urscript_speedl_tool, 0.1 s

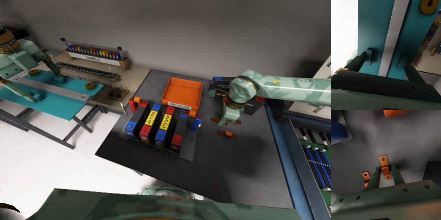R 255 439 272, 0 100 0, 31 0 95, 32. L -395 246 283, 0 100 0, 31 0 95, 99. Base. Head 4 53. Camera 453, 0 80 60, 100 0 0

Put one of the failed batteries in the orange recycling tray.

speedl(in_tool([0.005, -0.002, -0.088, 0.01, -0.02, 0.03]), a=5) # right
rq_move(181) # right
speedl(in_tool([0.000, 0.000, 0.000, 0.00, 0.00, 0.00]), a=5) # left
rq_move(48) # left
set_base([0.000, 0.000, 0.00])
set_head([0.00, 0.00])
